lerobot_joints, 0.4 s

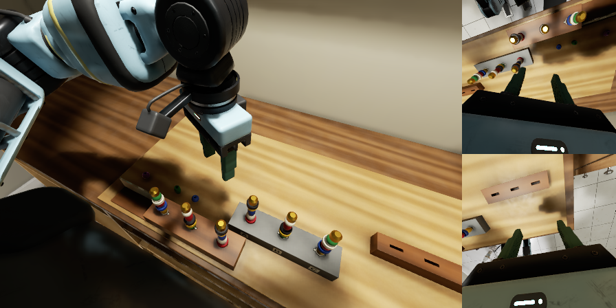R joints 125 72 -81 128 100 -99 58, 389 -318 962, -1 1 -100, -1 -100 0, 70. L joints 129 42 -78 125 106 -100 -125, 391 156 1005, 1 -1 -100, 49 87 0, 53. Torso joints 367. Base. Camera 199 35 1268, 61 30 -74, 45 -90 0
{"right_j1.pos": 125.0, "right_j2.pos": 71.6, "right_j3.pos": -81.4, "right_j4.pos": 128.3, "right_j5.pos": 100.1, "right_j6.pos": -99.4, "right_j7.pos": 58.4, "right_grip.pos": 64, "left_j1.pos": 129.0, "left_j2.pos": 42.2, "left_j3.pos": -77.7, "left_j4.pos": 124.7, "left_j5.pos": 105.6, "left_j6.pos": -100.4, "left_j7.pos": -124.9, "left_grip.pos": 48, "t1.pos": 367.4, "forward.pos": 0.0, "left.pos": 0.0, "turn_left.pos": 0.0}

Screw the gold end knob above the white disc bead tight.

{"right_j1.pos": 125.0, "right_j2.pos": 71.6, "right_j3.pos": -81.4, "right_j4.pos": 128.2, "right_j5.pos": 100.1, "right_j6.pos": -99.4, "right_j7.pos": 58.4, "right_grip.pos": 64, "left_j1.pos": 127.2, "left_j2.pos": 51.3, "left_j3.pos": -76.1, "left_j4.pos": 126.9, "left_j5.pos": 105.3, "left_j6.pos": -102.4, "left_j7.pos": -131.7, "left_grip.pos": 63, "t1.pos": 367.5, "forward.pos": 0.2, "left.pos": 0.0, "turn_left.pos": 0.0}
